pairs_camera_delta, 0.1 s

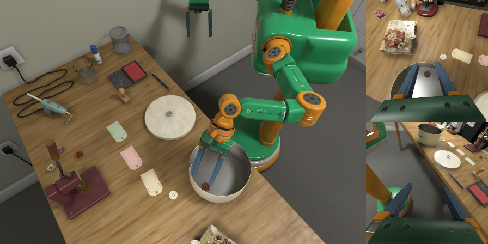R 70 -371 1053, 3 100 8, -99 4 -10, 80. L 59 158 729, -26 87 41, -87 -39 29, 44. Camera 838, -3 -52 -86

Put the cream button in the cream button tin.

R: position x=+0 y=+0 z=+0 rotation rx=-0.1 ry=+0.0 rz=+0.0 | L: position x=-23 y=+1 z=-9 rotation rx=-2.3 ry=-5.3 rz=-7.2
